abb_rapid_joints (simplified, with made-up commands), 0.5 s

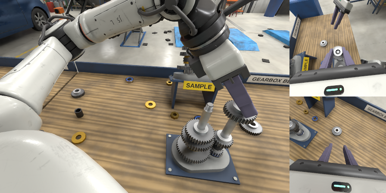R joints 95 50 -87 88 -77 65 -17, 593 -175 145, 33 45 -83, 81 -58 0, 47. L joints 96 45 -68 120 -87 72 21, 446 33 247, 36 -55 -75, -84 -54 0, 37. Torso joints 317. Base. Head 40 40. Camera 135 55 455, 58 49 -65, 65 -76 0
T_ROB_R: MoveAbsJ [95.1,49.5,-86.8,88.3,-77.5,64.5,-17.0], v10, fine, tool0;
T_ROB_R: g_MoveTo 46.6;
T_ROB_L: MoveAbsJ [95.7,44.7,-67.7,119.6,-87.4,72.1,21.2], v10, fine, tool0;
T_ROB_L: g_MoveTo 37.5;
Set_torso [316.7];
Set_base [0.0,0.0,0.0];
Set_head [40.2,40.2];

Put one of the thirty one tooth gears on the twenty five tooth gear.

T_ROB_R: MoveAbsJ [95.2,49.6,-86.8,88.3,-77.5,64.6,-17.0], v10, fine, tool0;
T_ROB_L: MoveAbsJ [88.4,47.5,-73.4,124.9,-96.9,64.9,22.3], v150, fine, tool0;
T_ROB_L: g_MoveTo 0.2;
